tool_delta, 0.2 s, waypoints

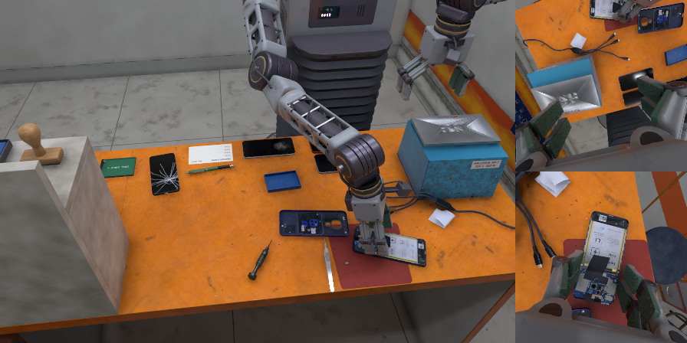R 267 743 537, 33 94 -13, -33 -1 -94, 67. L 382 509 761, 0 100 0, -99 0 -11, 112. Camera 779, -1 71 71, 100 1 0

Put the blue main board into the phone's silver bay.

R500500500500498500497 L500500500500500500500
